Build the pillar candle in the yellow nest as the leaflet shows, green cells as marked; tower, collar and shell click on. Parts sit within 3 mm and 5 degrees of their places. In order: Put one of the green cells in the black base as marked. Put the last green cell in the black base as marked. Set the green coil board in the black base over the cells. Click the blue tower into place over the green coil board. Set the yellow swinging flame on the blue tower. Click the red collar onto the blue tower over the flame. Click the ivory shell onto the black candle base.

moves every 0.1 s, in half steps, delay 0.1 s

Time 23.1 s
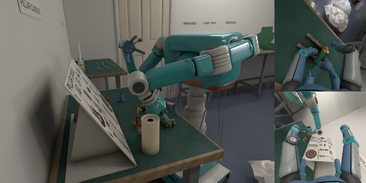C519 R494524490524507403408470475126t500427623i572500623m500572623r428500623e502584566 L529586397552584517579445526014t500545623i518500623m500517579r482500623e571525399

hold
Li495500500r505500500
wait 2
Li495500500r505500500
Li495500500r505500500
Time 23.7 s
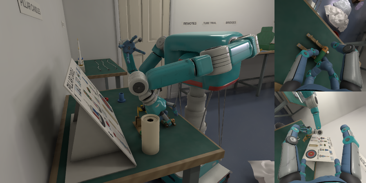C519 R494524490524507403408470475126t500427623i572500623m500572623r428500623e502584566 L529586397552584517579445526014t500544623i514500623m500517579r486500623e571525399

hold
Li495500500r505500500
hold
Li495500499r506500499
Li492500497r508500497
Li490500495r510500495
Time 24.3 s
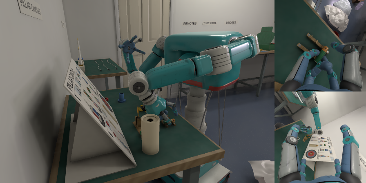C519 R494524490524507403408470475126t500427623i572500623m500572623r428500623e502584566 L529585397552584517579445526014t500544623i512500625m500517579r488500625e571525399

hold
L501496501
L501488501
L503476500
L503460500
L503450500
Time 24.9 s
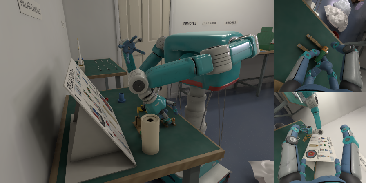C519 R494524490524507403408470475126t500427623i572500623m500572623r428500623e502584566 L529583397552584517579445526014t500544623i511500625m500517579r489500625e571524399

L501456501
L501468501
hold
L500492500
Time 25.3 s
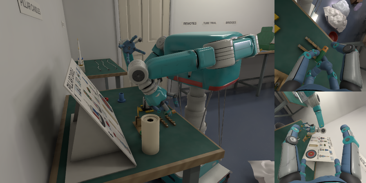C519 R494524490524507403408470475126t500427623i572500623m500572623r428500623e502584566 L529575397552584517579445526014t500544623i511500625m500517579r489500625e572519398

hold
hold
L500492508494498508500
L496486520488498517500
